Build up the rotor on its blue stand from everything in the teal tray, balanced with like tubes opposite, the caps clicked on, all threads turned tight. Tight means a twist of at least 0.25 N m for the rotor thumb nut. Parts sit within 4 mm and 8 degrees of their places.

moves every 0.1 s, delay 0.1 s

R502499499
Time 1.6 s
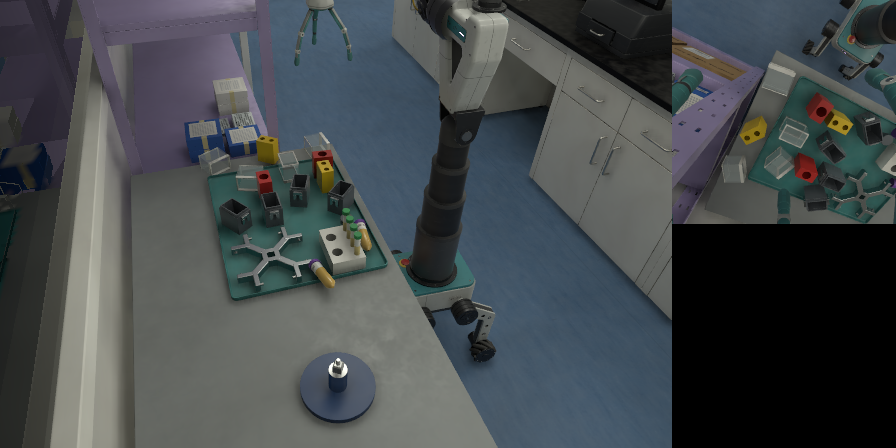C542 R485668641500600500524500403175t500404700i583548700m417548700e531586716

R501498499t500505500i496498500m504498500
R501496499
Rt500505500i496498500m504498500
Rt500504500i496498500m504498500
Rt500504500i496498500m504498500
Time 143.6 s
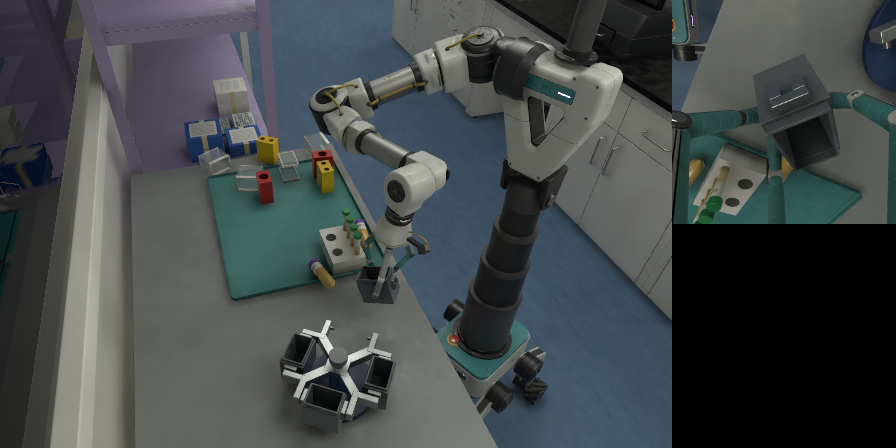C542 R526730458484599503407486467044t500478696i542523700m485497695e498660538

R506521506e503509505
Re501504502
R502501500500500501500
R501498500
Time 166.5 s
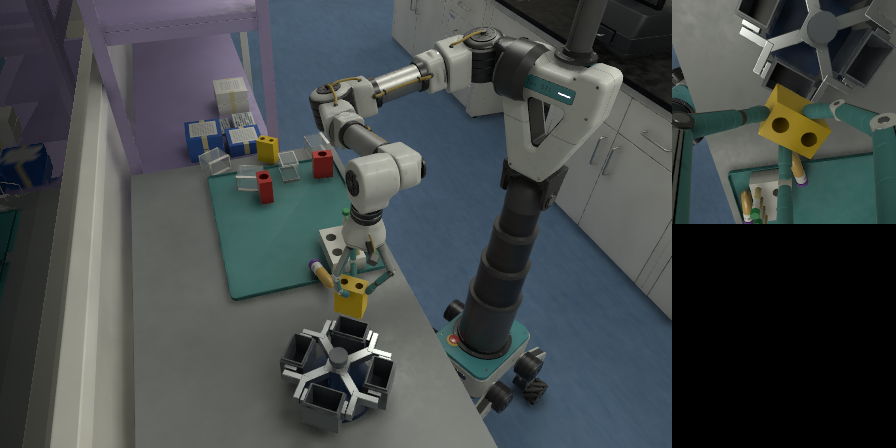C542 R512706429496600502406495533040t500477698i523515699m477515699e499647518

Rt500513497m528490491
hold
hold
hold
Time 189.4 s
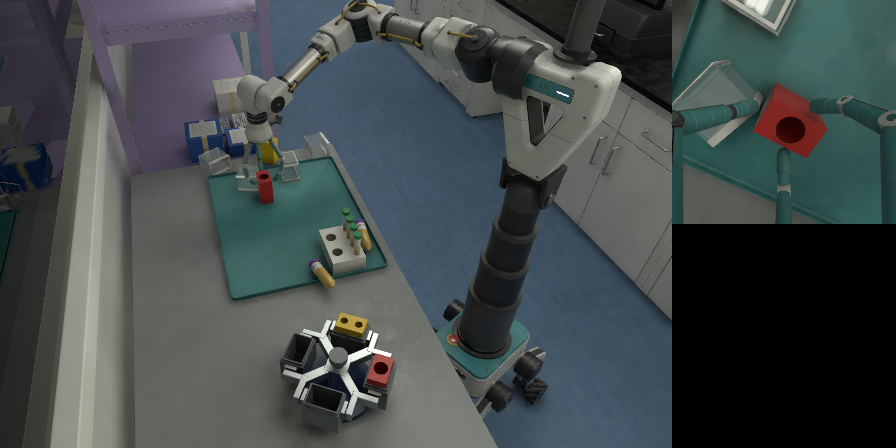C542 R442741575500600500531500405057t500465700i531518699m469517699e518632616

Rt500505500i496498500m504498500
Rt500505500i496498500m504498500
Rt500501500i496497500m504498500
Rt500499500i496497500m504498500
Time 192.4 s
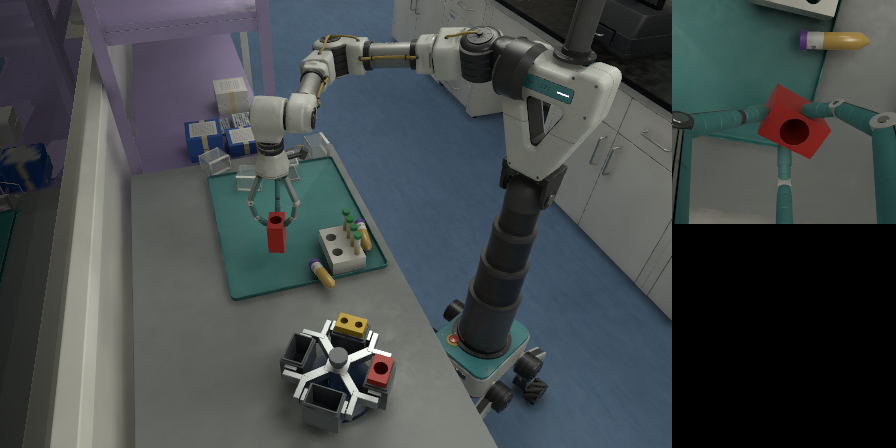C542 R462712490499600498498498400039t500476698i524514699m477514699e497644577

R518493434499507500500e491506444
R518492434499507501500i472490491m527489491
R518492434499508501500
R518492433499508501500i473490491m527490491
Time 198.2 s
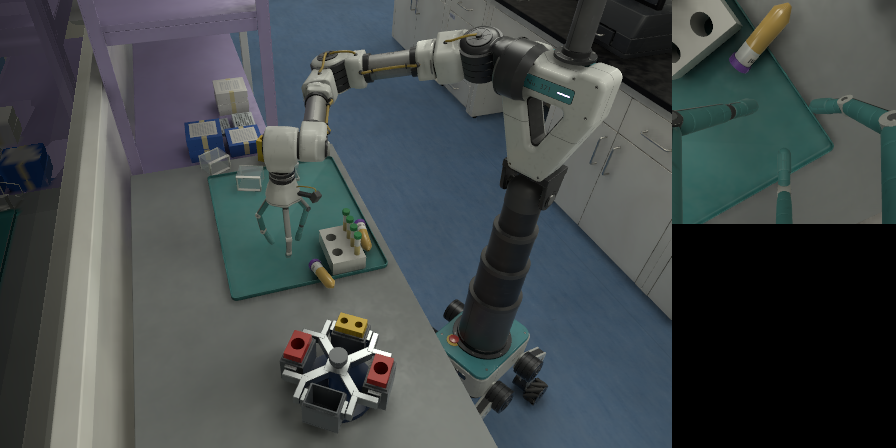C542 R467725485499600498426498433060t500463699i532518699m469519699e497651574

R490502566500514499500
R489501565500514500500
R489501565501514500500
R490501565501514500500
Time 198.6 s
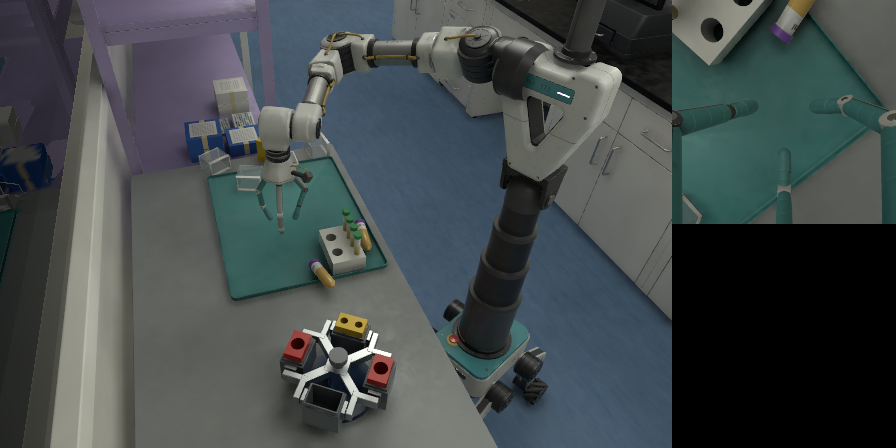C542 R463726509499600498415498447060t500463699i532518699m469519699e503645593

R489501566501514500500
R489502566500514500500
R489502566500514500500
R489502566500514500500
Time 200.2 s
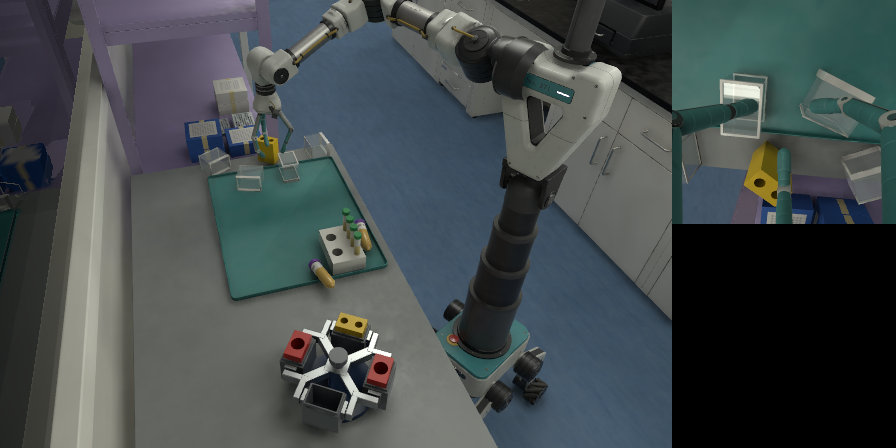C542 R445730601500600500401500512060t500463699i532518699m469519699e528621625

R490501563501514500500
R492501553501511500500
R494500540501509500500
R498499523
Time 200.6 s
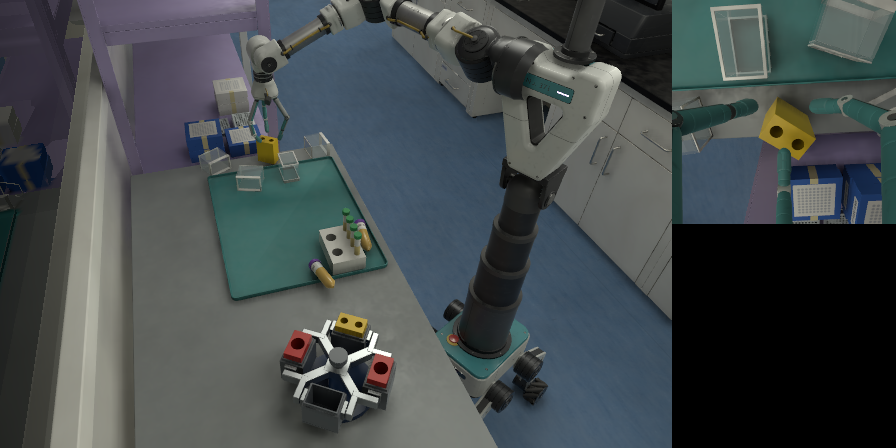C542 R441731622500600500404501528060t500463699i532518699m468519699e528622625

hold
hold
hold
hold
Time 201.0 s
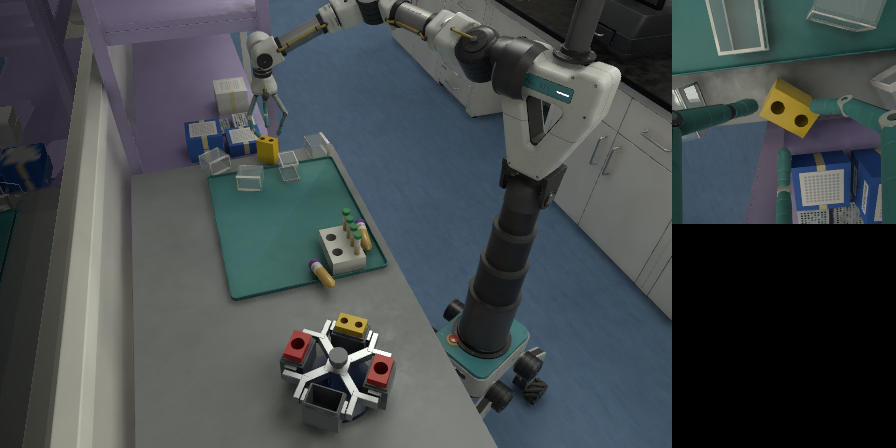C542 R440731628500600500405500533060t500463699i532518699m469519699e527622624

hold
hold
R501498499
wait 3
R502510499500500501500
R502521499
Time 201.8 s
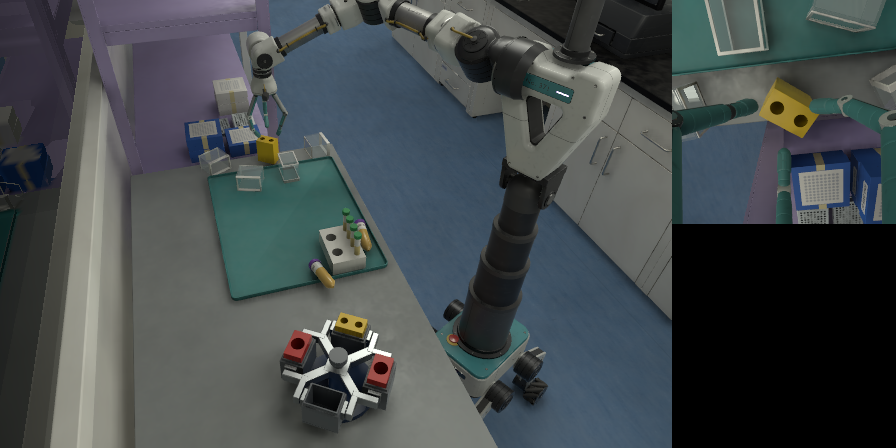C542 R440731628500600500405500533060t500463699i532518699m469519699e527622624

R502528499
R502524499
R503515500
hold
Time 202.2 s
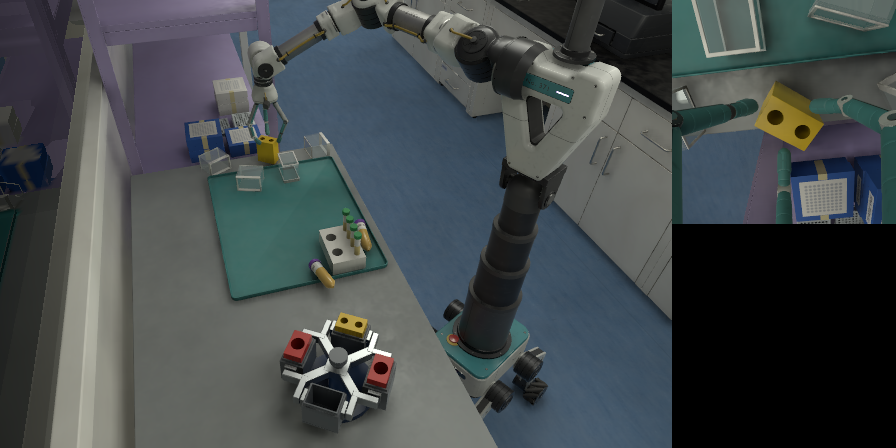C542 R440739628500600500405500533060t500463699i532518699m469519699e525625622

hold
Rt500503500i498499500m502499500
Rt500505500i496498500m504498500
R501498499t500505500
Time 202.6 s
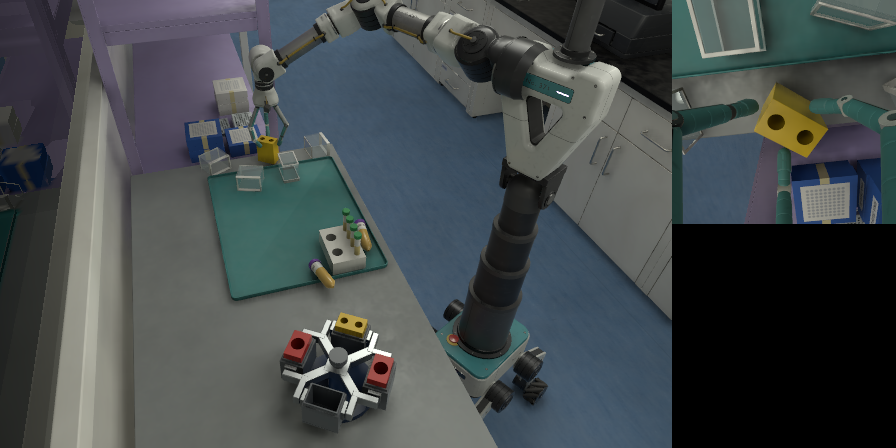C542 R440741628500600500405500533058t500465699i531518699m469518699e524626622

Rt500505500i496498500m503498500
Rt500505500i496498500m503498500
Rt500505500i496498500m503498500
Rt500499500i496498500m503498500
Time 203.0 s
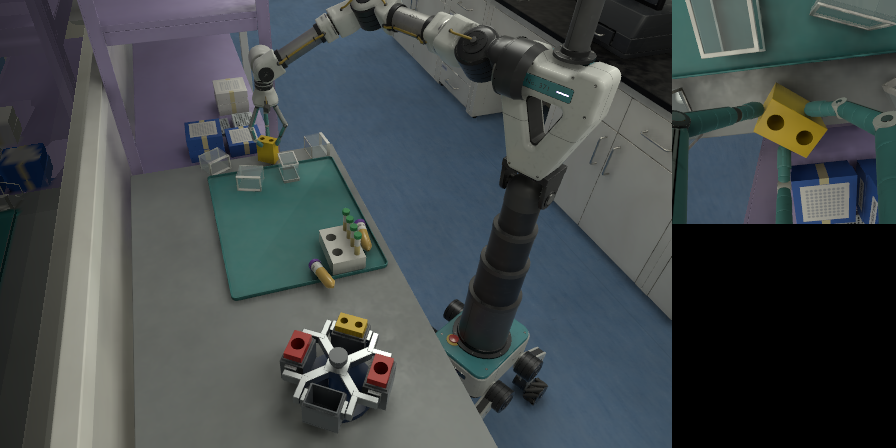C542 R440741628500600500405500533047t500471700i526515699m473516699e524626622

Rt500498500i496498500m503498500
Rt500505499i496497499m504497499
Rt500514497i487492496m513492496
Rt500520495i478487493m522488493
Rt500519494i475487491m525487492
R502496500t500517495
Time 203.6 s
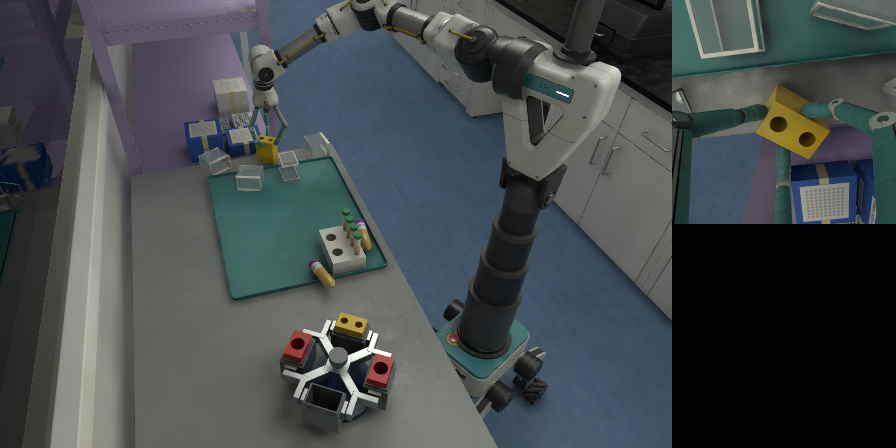C542 R440741628500600500405500533040t500475699i524513699m475513699e524626622

R502484500t500516495
R502469500t500515496
R502451499m525487492
R503443499
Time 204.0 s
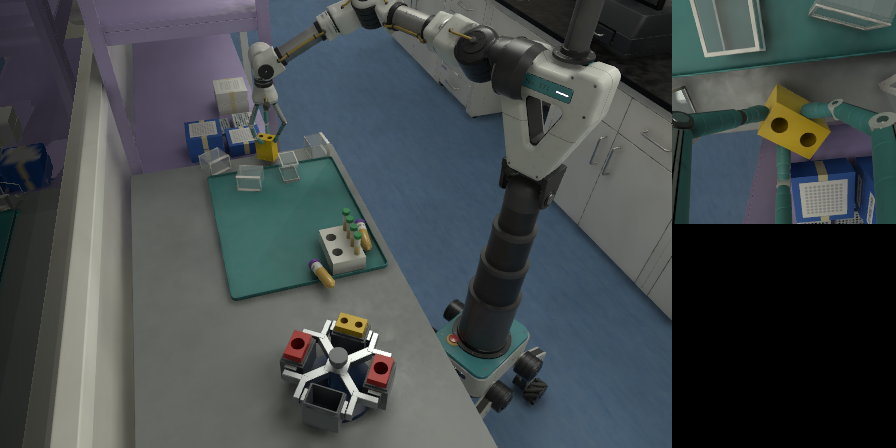C542 R440738628500600500405500532039t500476698i523513699m476513699e525624623

R503447499
R502459500i475488491m525488492
R502476499
R502488499
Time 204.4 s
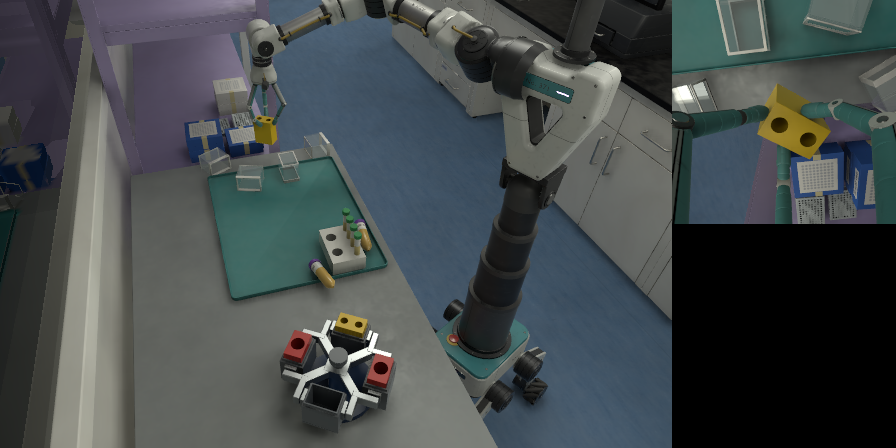C542 R440720628499600500405499532039t500476698i523513699m476514699e530618626

hold
hold
Ri474489491m526489492
hold
B503505500
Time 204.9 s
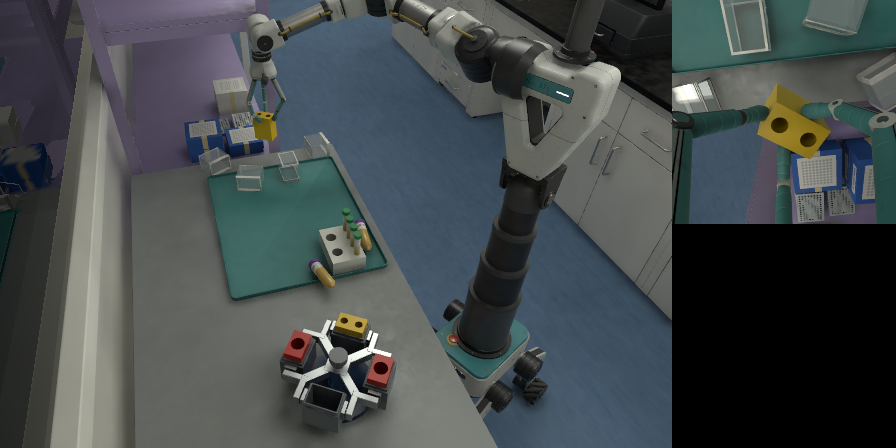C542 R440718628500600500405500533039t500477698i523514699m476514699e531618627

B507514500
B512525500
B517536500
Rt500514496i474489491m527489491 B521545499
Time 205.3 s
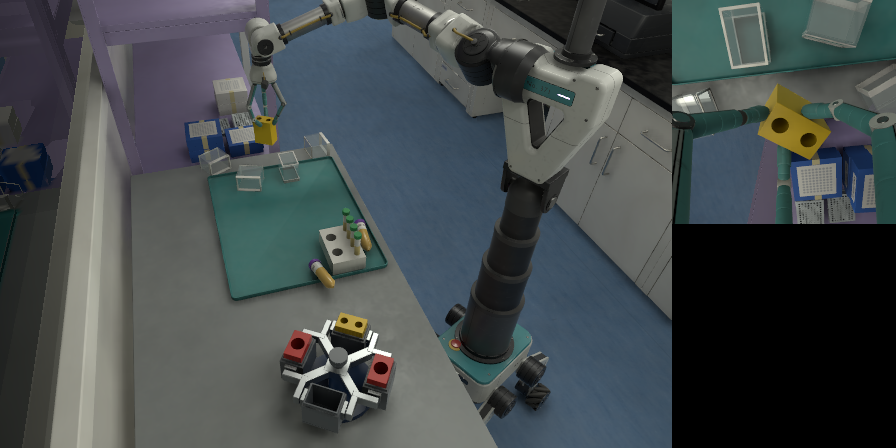C542 R442719621500600500405500533039t500477698i523514699m476514699e533617621

B524552499
B527556500
B529559500
Ri473490491m528490491 B529560500
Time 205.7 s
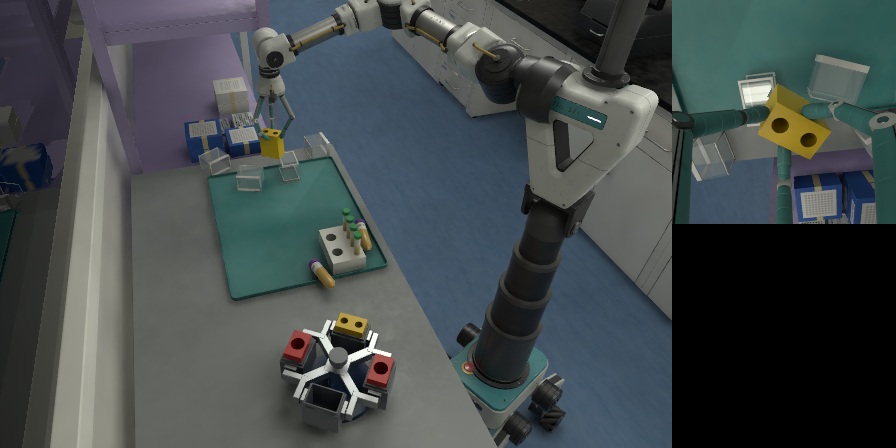C542 R450717597499600500405499533039t500477698i523514699m476514699e541616600

B529560500
B528558500
Rt500513497i474491492m526491492 B526554499
B523547500
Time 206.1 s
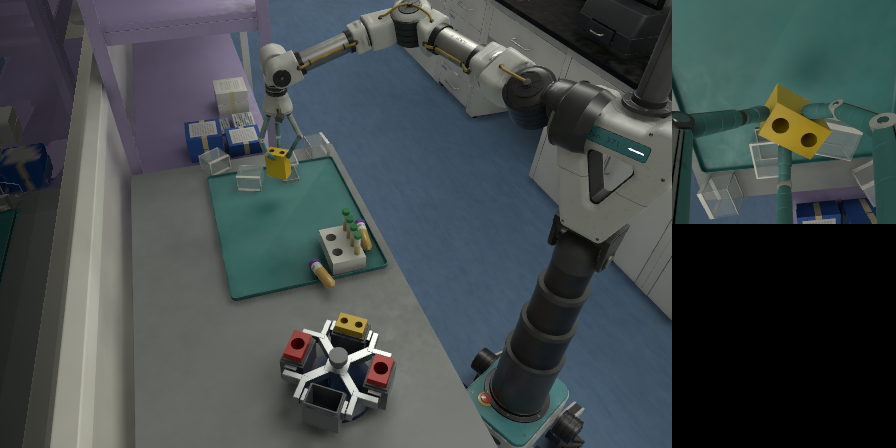C542 R458718570500600500405500533039t500477698i523514699m476515699e547617572

B519539500
Ri472490491m527490491 B514530500
B509521500
B505510500
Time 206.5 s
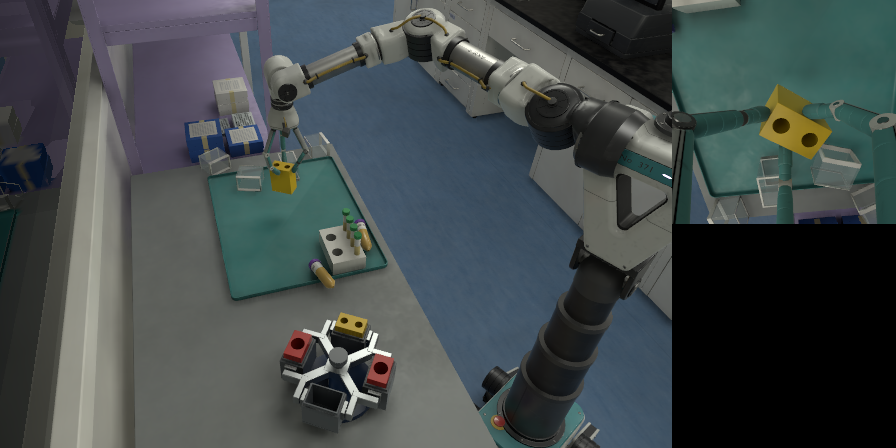C542 R463717554500600500406499533039t500478698i523515699m476516699e552618553

Rt500512497i473491491
hold
hold
hold
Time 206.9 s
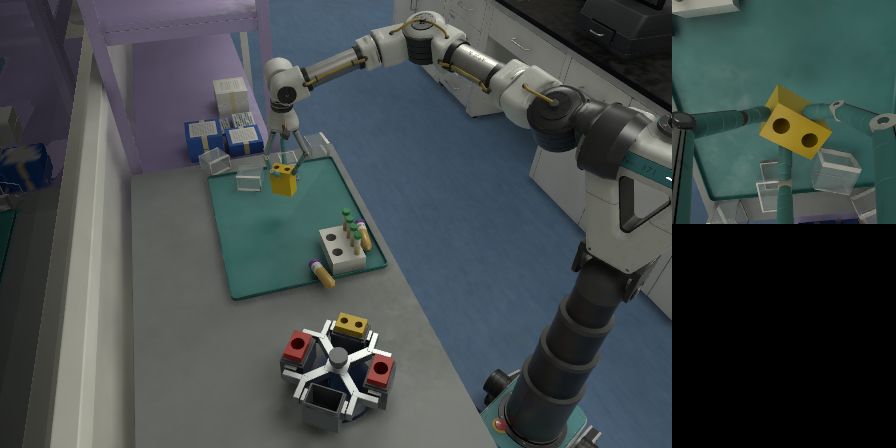C542 R462719553500600500406500533039t500478698i523515699m476516699e552619550

hold
Rt500511497m527491491
R503496498
hold
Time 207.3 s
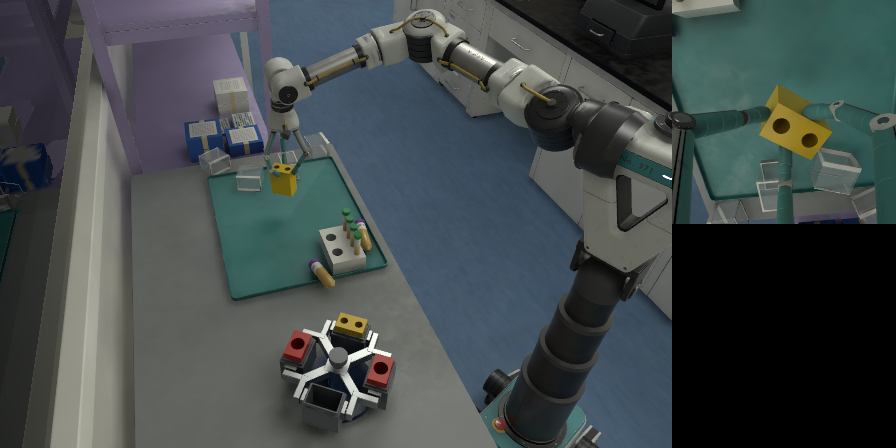C542 R463718553500600500406500533039t500478698i523515699m476516699e553618551

hold
R505496485
R508494469
R512492451t500510497i472491490m528491491
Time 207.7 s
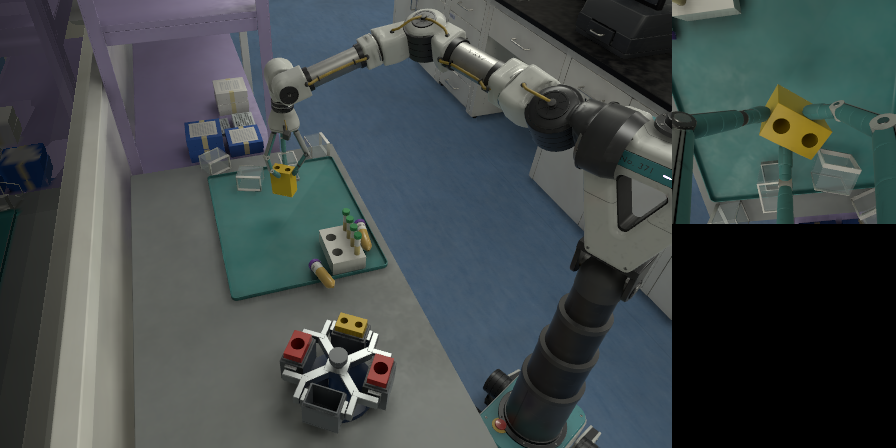C542 R463718550500600500406500533039t500478698i523515699m476516699e553617551

R514491442
R515491436500500501500
R515491434
R515491434
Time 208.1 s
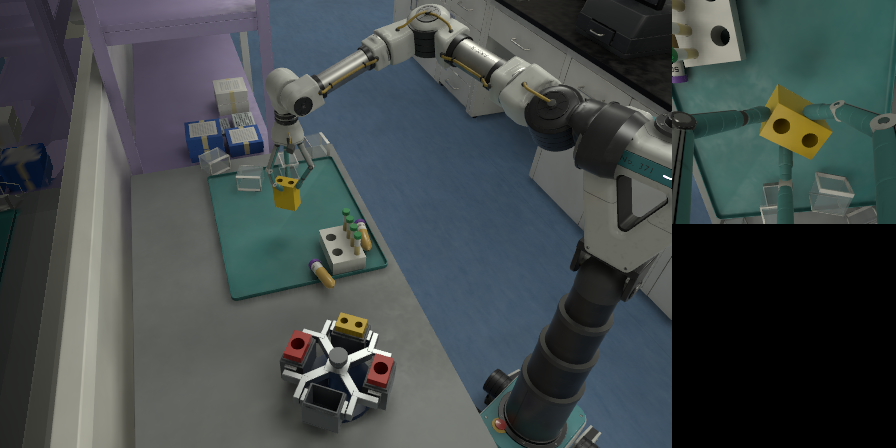C542 R468715531499600501406499533039t500478698i523516699m476516699e555615552

R515491434t500509498i472492491m528491491
R514492434
R514492434500499501500
R515491435
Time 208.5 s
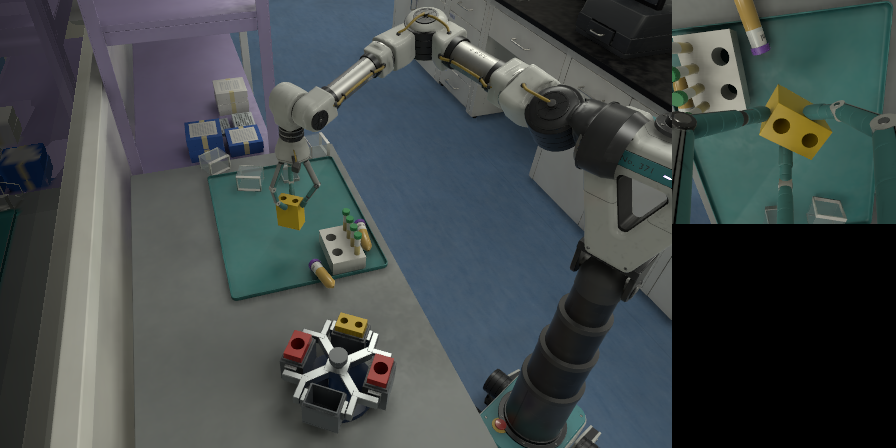C542 R472713508499600501406498533039t500478698i523516699m476516699e553616551

R515491435
R515491435
R515491435
R515491435t500508498m528492491
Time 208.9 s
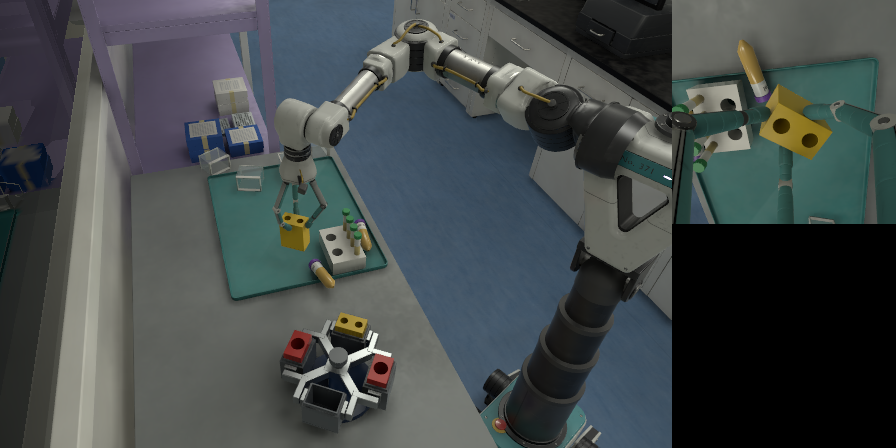C542 R477711485498600501405498532039t500478698i523516699m476516699e547622547

R515491435
R514491434
R515492435
R515492435500499501500t500507498e473525464
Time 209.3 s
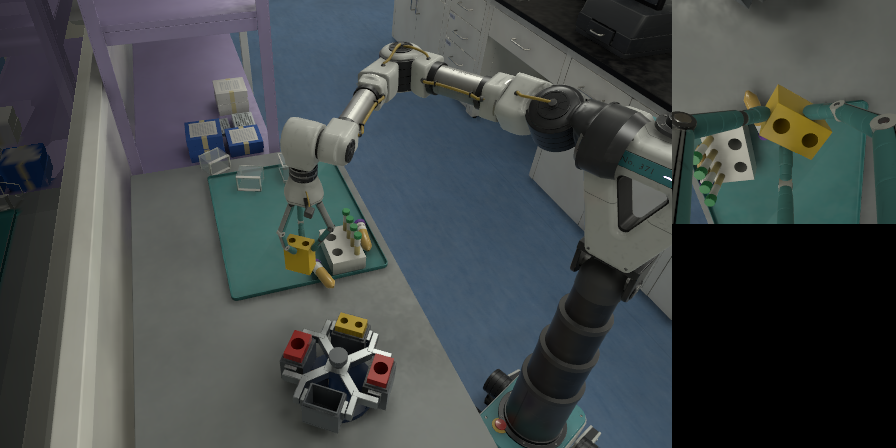C542 R482708463498600501405498532039t500478698i523516699m476516699e538631538

R515491435e474524461
R515492435e474523456
R515493435500500501500
R515495435
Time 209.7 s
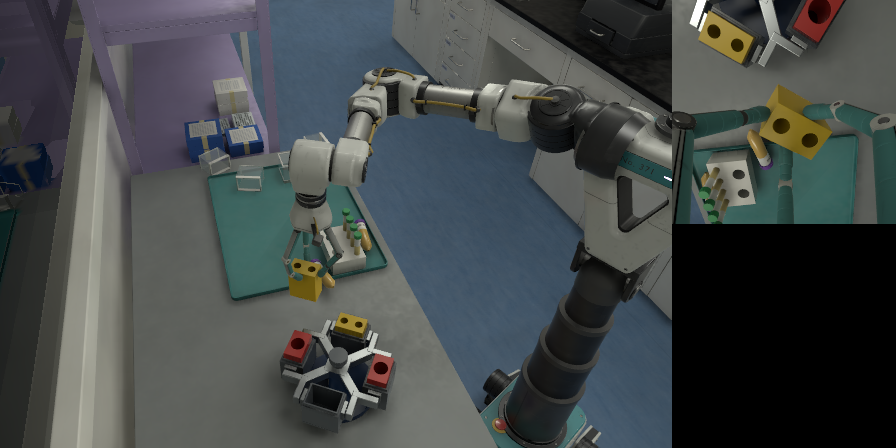C542 R486706440497600501405497531040t500478698i523516699m476516699e529640524

R515496434
R515497434
R515497434
R515498435500499501500
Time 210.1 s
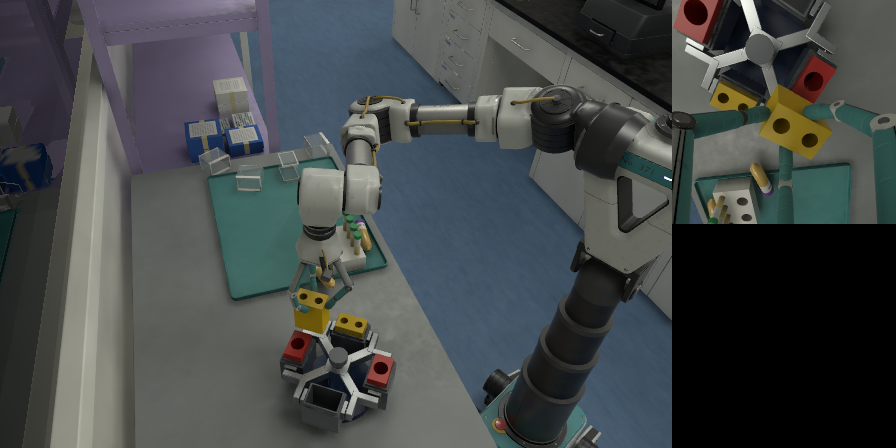C542 R491705417497600501405497531040t500478698i523516699m476516699e521648505

R515498435e490508443
R516499436e491497445
R514498438e493492446
R513498448
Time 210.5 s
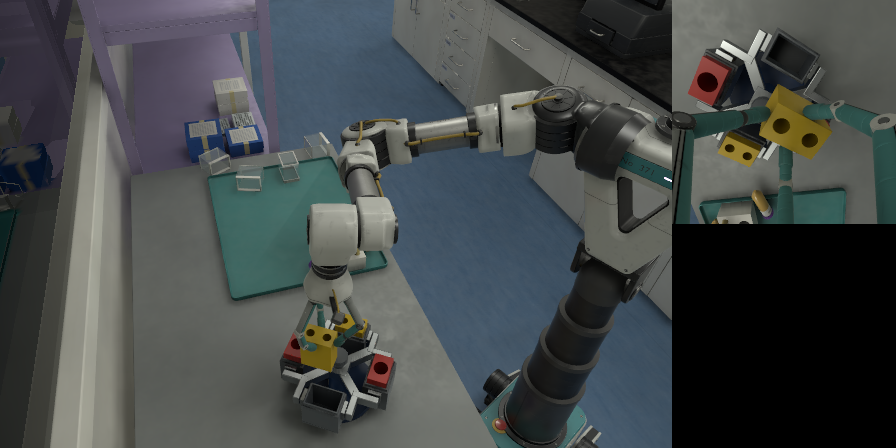C542 R496706395496600502405496531040t500478698i523516699m476516699e517652484

R510498460499500502500
R507498477
hold
hold
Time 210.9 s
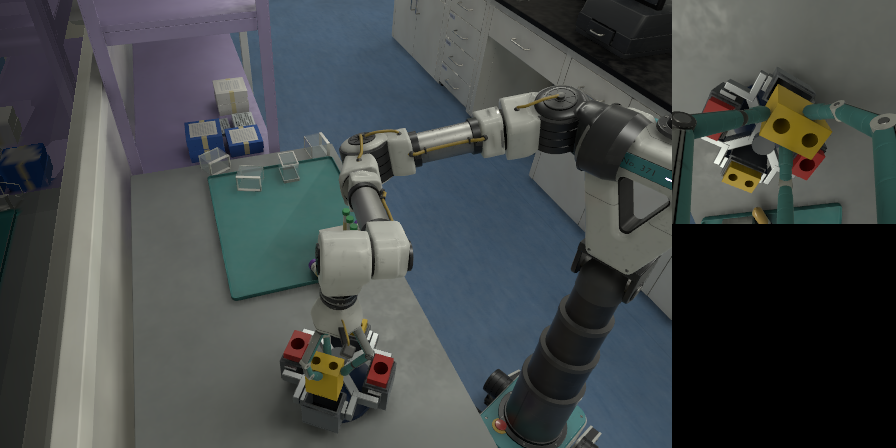C542 R499706381495600501405495531040t500478698i523516699m476516699e517651470

R501498501500500500500
Rt500507499
hold
hold
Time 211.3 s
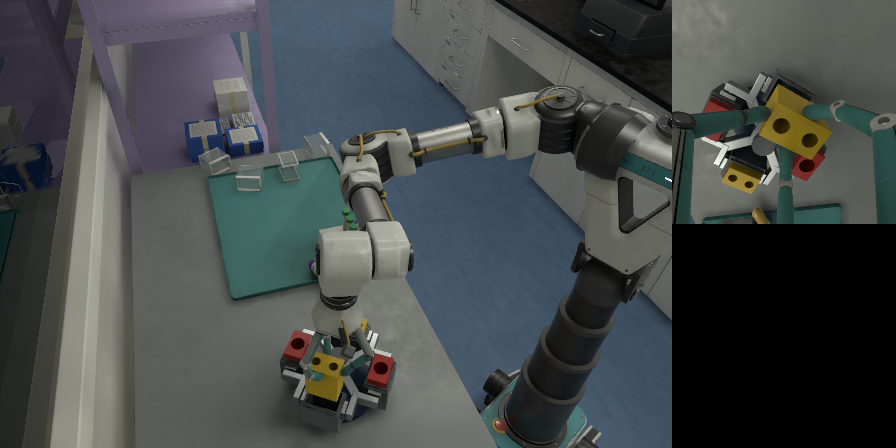C542 R499706381495600501405495531040t500478698i523516699m476516699e516651469

hold
hold
R502498500
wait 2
R501510500500500499500
R500522499500500498500
R500531499
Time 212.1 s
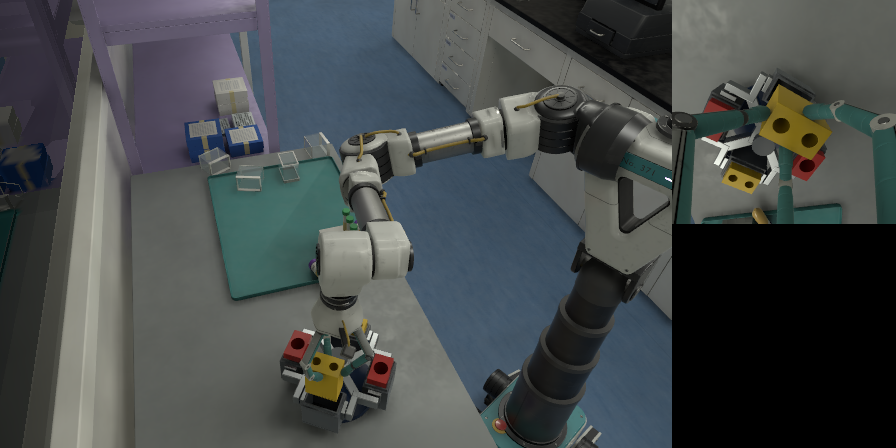C542 R499706381495600501405495531040t500478699i523516699m476516699e517651469

R500532499500500499500
R501537500
R502542500
R502541500
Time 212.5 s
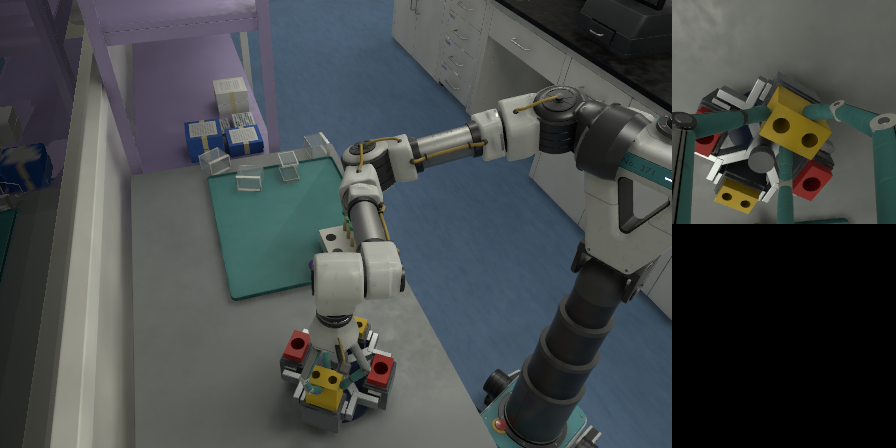C542 R498718381498600502405497531040t500478699i523516699m476516699e518656469

R501533500e504511502
R501519500
R501507500
hold
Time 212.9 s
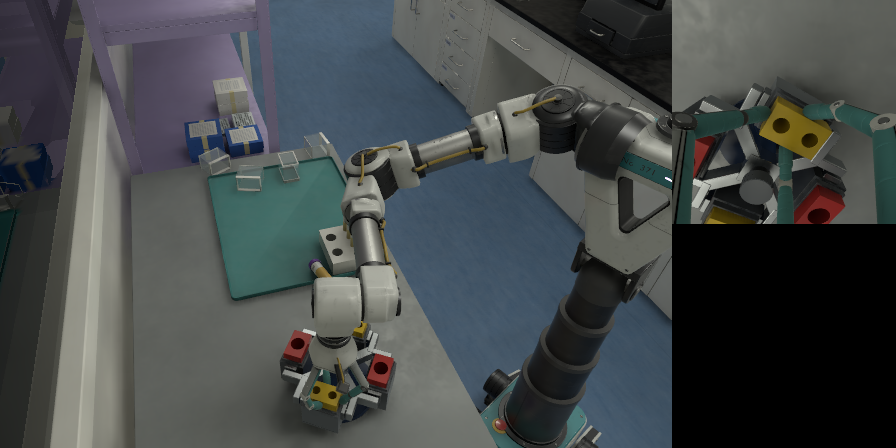C542 R498731381498600502405497531040t500478699i523516699m476516699e520661470

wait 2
R502499500t500504499i485496496m515496496
Rt500499500i500500501m500500501
Ri501500500m499500500
Rt500498500i501501500m499501500
Rt500498500i501501499m499501499
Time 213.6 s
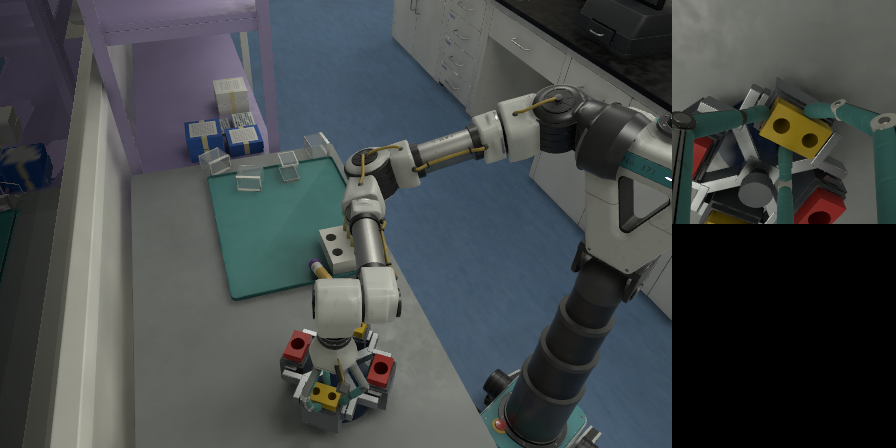C542 R498731381497600501405497531044t500476699i525516700m474517699e520661470

Rt500497500i502501500m498501500
Rt500492500i505502500m495502500
Rt500492500
Ri502500500m498500500
Ri500499500m501498500
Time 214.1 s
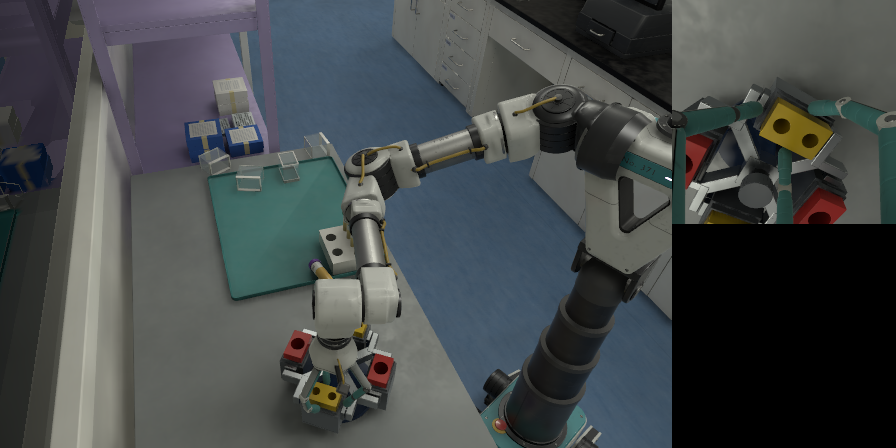C542 R498731381497600501405497531056t500467699i530518699m469519699e520661470

R502491502
R502477505
R502469517t500505500i496497500m504498500
R503471536t500510500i491494500m508495500
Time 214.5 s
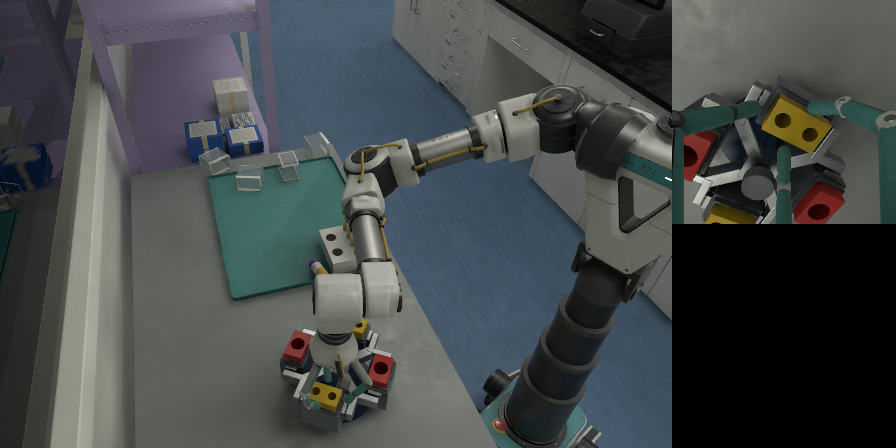C542 R498727382497600501405497531055t500467699i529517699m471517699e519660471

R504481553500500499500t500501500i497498500m502499500
R505490563t500507498i489494497m511494497
R506496565t500503500i498499500m502499500
R506499565500499499500t500503501i497498501m503498501
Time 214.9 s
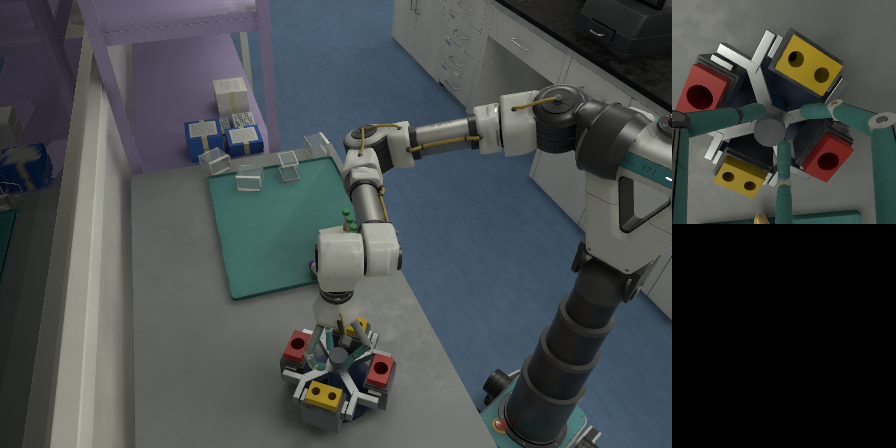C542 R499721400498600501405498531035t500475698i520512698m480512698e519656486

R506499565t500501502m500500502
R506499565t500504499i492495498m507496498
R506499565t500502500i499500500m501499500
R506499565i501501500
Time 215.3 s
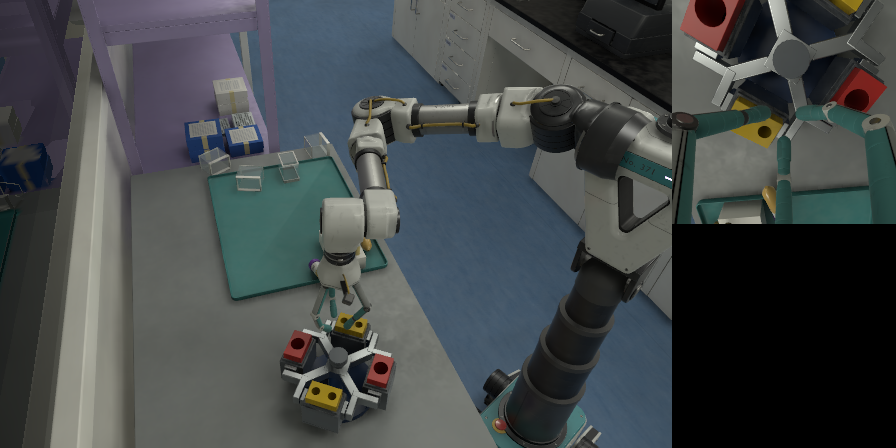C542 R500722423498600500405498530026t500479699i516509699m483510698e523651509

R506499565
R506499565500499499500
R505499565
R506499565
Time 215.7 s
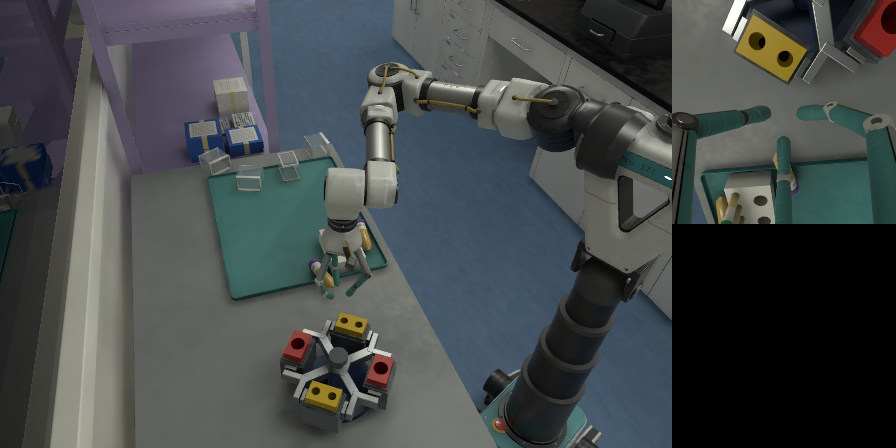C542 R502722446498600500404498529031t500478699i519511699m481511699e532640529

R506499566
R506499565e539458538
R506499565
R505498565500499499500
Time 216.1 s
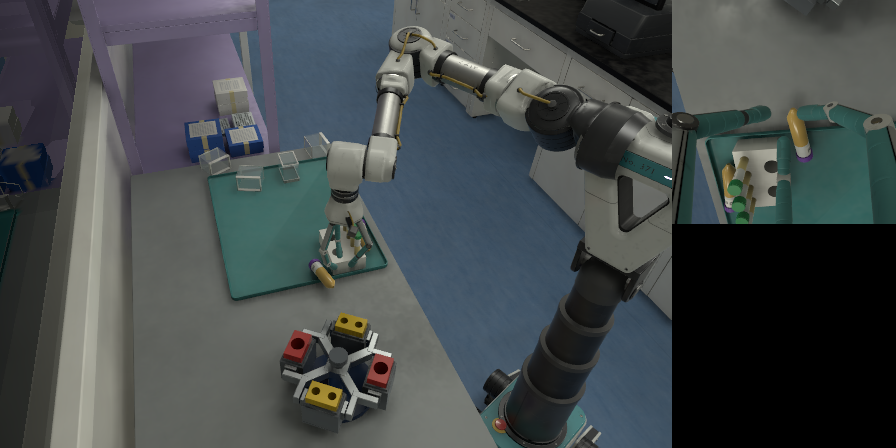C542 R503722468499600500404499529031t500478699i519511699m481511699e545625544

R505499566
R505499566
R506499565
R506499565e536472514
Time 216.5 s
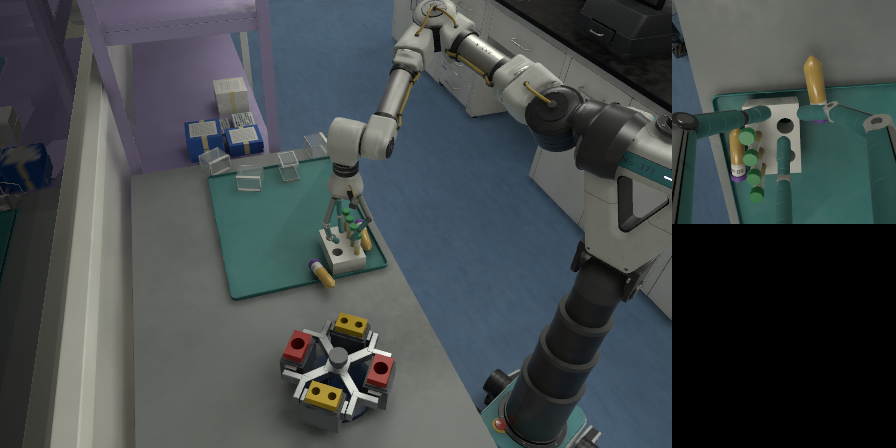C542 R504722491500600500404500528031t500478699i519511699m481511699e558612554

R506499565e534478512
R505499565500499500500
R505499558
R504499547
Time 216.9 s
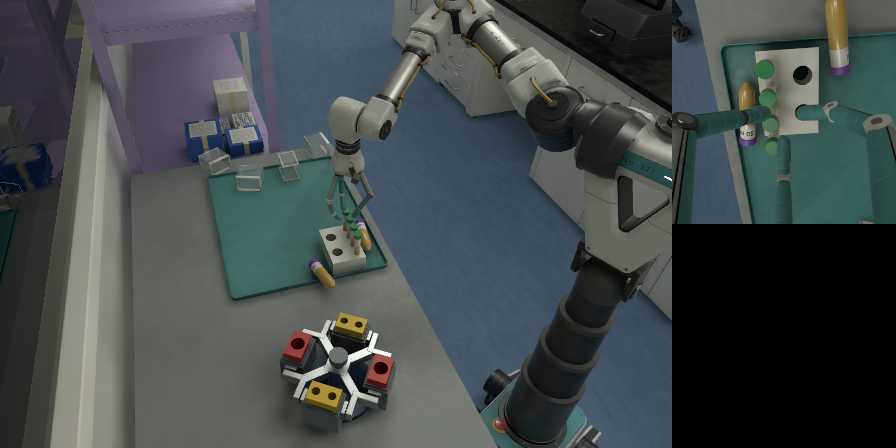C542 R506722514500600500404500528031t500478699i519511699m481511699e571603558

R503499531
R502499515
hold
hold
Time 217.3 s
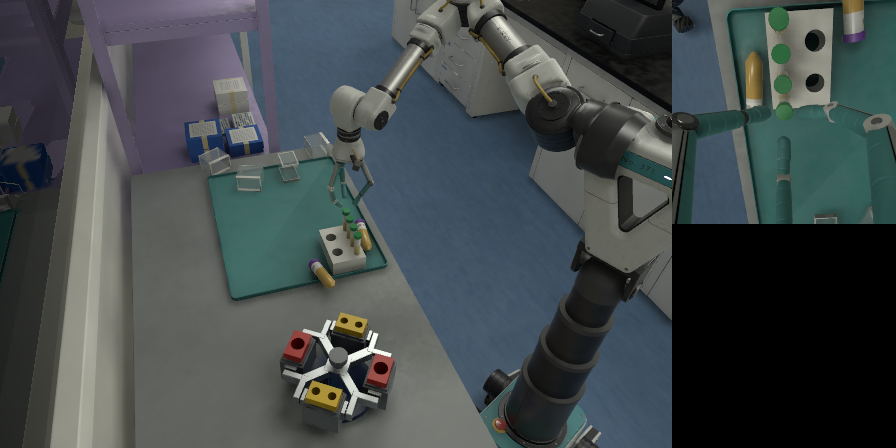C542 R506722525500600500404500527031t500478699i519511699m481511699e577599559

hold
hold
hold
R501499498
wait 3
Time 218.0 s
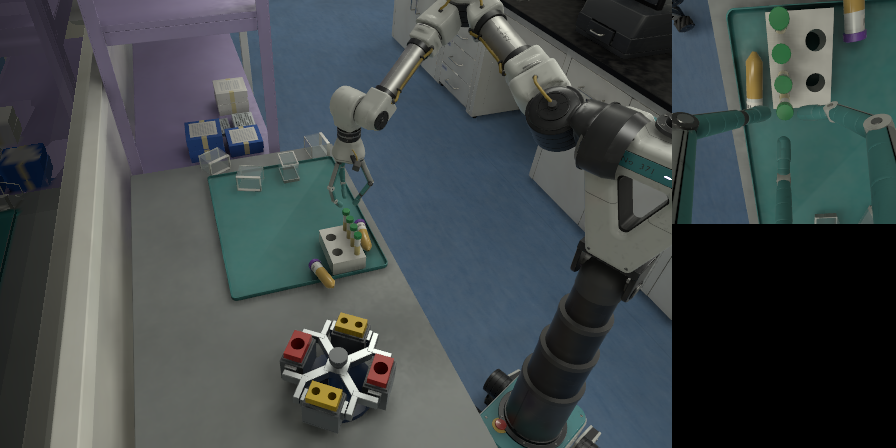C542 R507722525500600500404500527031t500478699i519511699m481511699e577599559

R500510499
R500520499
R499526499
R499523499
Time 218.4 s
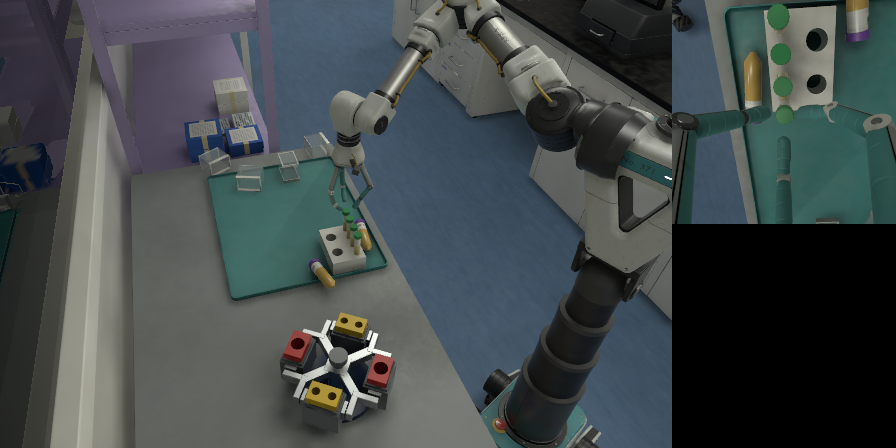C542 R506727524500600500404500527031t500478699i519511699m481511699e575600559

R500514499
hold
hold
Rt500503500i498499500m502499500
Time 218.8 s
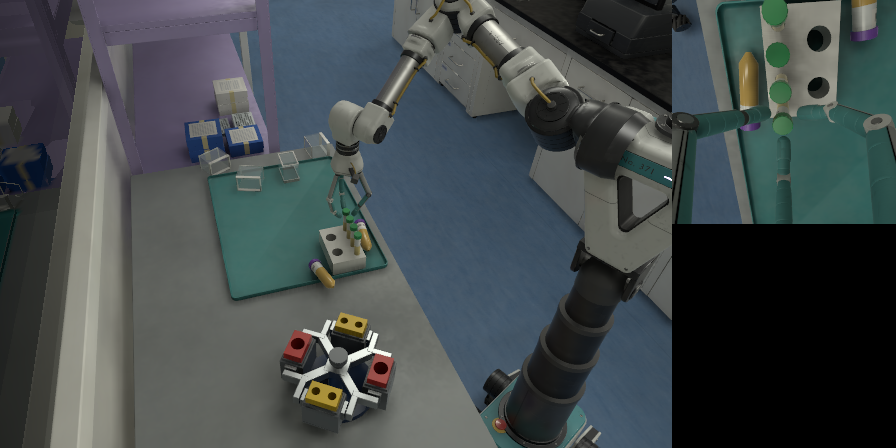C542 R506732524500600500404500527031t500478699i519511699m481511699e571602558

Rt500505500i496498500m504498500
Rt500505500m504498500
Rt500505500i496497500m504498500
Rt500505500i496497500m504498500
Rt500505500m504498500
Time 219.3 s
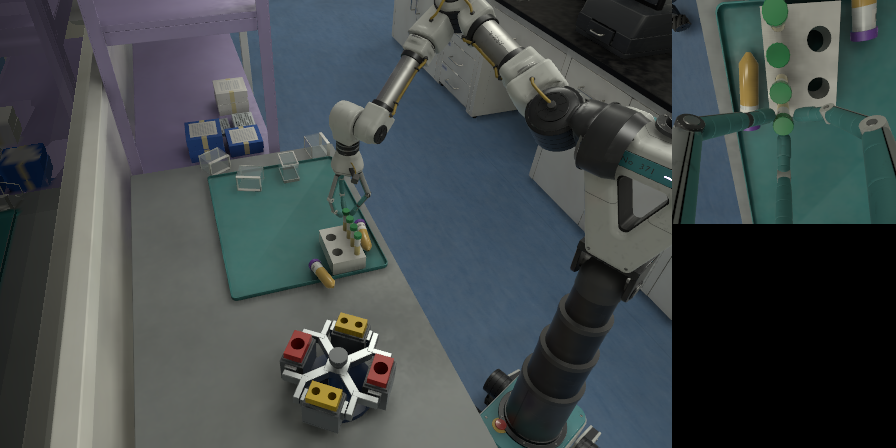C542 R506732524500600500404500527021t500484699i515509699m485509699e571602558

Rt500501500i499499500m501499500
Rt500504498i494496497m506496497
Rt500508496i488493495m511493495
Rt500511496i486492494m514492494
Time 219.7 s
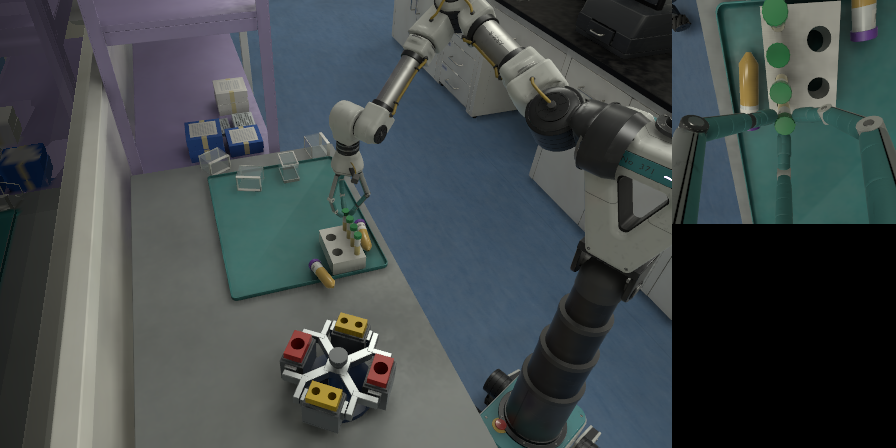C542 R506732524500600500404500527018t500486700i514508700m486508700e572602558

R501496499
R501484499
R501468499e513494504
R502451500e520490505
